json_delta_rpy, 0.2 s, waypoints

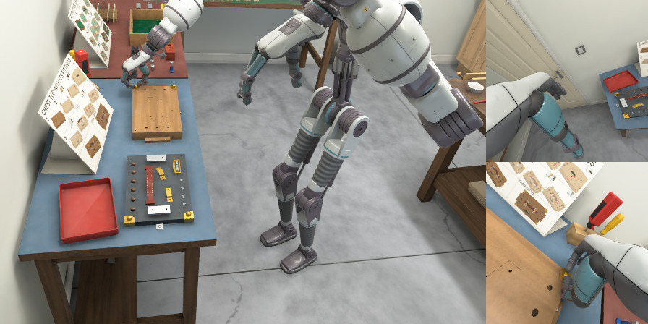R 623 -598 847, 2 -1 -100, 98 -19 2, 3, tips 24 40 133, 28 71 136, 9 56 79. L 645 428 1415, 0 0 -100, -100 0 0, 119, tips 21 14 152, 30 -130 154, 6 -130 154. Base. Camera 1181 1109 1906, -45 -63 -64, -86 51 10

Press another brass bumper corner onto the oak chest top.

{"right": {"position": {"x": 0.0, "y": 0.0, "z": -5.9}, "rotation": {"roll": 0.0, "pitch": 0.2, "yaw": 0.1}, "grip": 0.00, "thumb": {"thumb_x": 2.0, "thumb_y": 8.9, "thumb_z": -4.1}, "index": {"index_x": 1.0, "index_y": -8.0, "index_z": -4.1}, "middle": {"middle_x": 0.0, "middle_y": 0.1, "middle_z": 0.7}}, "left": {"position": {"x": 1.1, "y": -1.0, "z": 0.1}}, "base": {"forward": 0.1, "left": 0.1, "turn_left": 0.0}}
